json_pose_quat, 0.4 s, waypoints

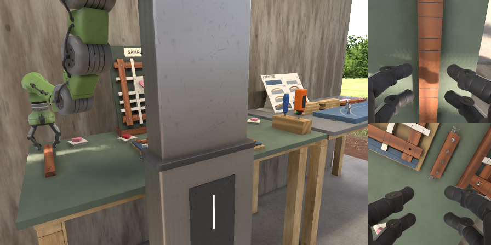R 502 -443 1101, 0 0 -100, 90 44 0, 35, tips 18 -25 146, 18 25 146, -18 25 146, -18 -26 146. L 514 356 897, 0 0 -100, -1 100 0, 39, tips 18 28 146, 18 -28 146, -18 -27 147, -18 27 147. Base. Camera -606 316 1210, 85 -47 -24, -49 -87 -3
{"right": {"position": [0.502, -0.443, 1.101], "rotation": [0.001, -0.530, -0.848, -0.002], "gripper": 0.035, "thumb": [0.018, -0.025, 0.146], "index": [0.018, 0.025, 0.146], "middle": [-0.018, 0.025, 0.146], "ring": [-0.018, -0.026, 0.146]}, "left": {"position": [0.514, 0.356, 0.897], "rotation": [0.001, -0.004, 1.000, 0.001], "gripper": 0.039, "thumb": [0.018, 0.028, 0.146], "index": [0.018, -0.028, 0.146], "middle": [-0.018, -0.027, 0.147], "ring": [-0.018, 0.027, 0.147]}, "base": [0.000, 0.000, 0.000]}

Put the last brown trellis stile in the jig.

{"right": {"rotation": [0.000, -0.530, -0.848, -0.002], "gripper": 0.034, "middle": [-0.018, 0.026, 0.146], "ring": [-0.018, -0.025, 0.146]}, "left": {"position": [0.512, 0.355, 0.866], "thumb": [0.018, 0.027, 0.147], "index": [0.018, -0.027, 0.147]}}
